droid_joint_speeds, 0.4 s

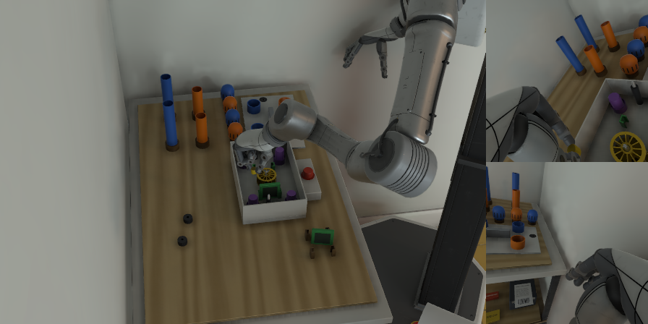R joints -42 19 -27 131 -4 -44 35, 274 -204 900, 5 33 -94, 99 -11 1, 104, tips 9 -10 133, 25 112 135, 7 113 135, -11 113 131. L joints -12 64 -38 123 3 -46 64, 414 371 932, 0 0 -100, -100 5 0, 3, tips 16 -36 134, 18 -62 136, 7 -48 68, -11 -46 60. Torso joints 939. Base. Camera -49 1509 2079, 29 -68 -68, -92 -39 -1

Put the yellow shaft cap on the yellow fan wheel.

[0.00, 0.00, 0.00, 0.00, 0.00, -0.01, 0.00, 0.00, 0.000, 0.000, 0.000, 0.000, 0.000, 0.000, 0.000, 0.000, 0.000, 0.000, 0.000, 0.000, 0.03, -0.38, -0.17, 0.11, -0.35, -0.50, 0.15, 1.00, 0.000, 0.000, 0.000, 0.000, 0.000, 0.000, 0.000, 0.000, 0.000, 0.000, 0.000, 0.000, -0.001, 0.000, 0.000, 0.000]
